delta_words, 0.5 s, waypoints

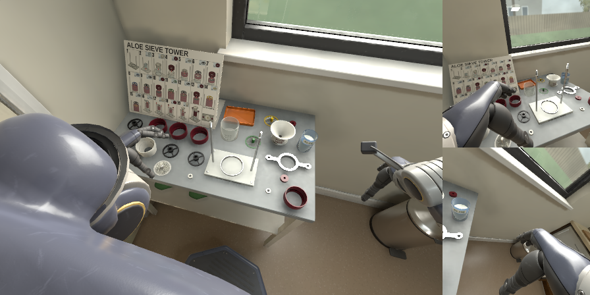R 423 502 223, 0 100 0, 72 0 69, 96, tips 15 -12 123, 21 106 124, 4 106 125, -13 107 122, -28 104 102. L -179 465 293, 59 80 8, -22 26 -94, 96, tips 15 12 123, 21 -106 124, 4 -106 125, -13 -107 122, -28 -104 102. Base. Head 31 56. Camera 678, 0 83 56, 100 0 0

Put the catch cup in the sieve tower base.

R away 1 tipaway 0 L away 1 cw 1 B514509624
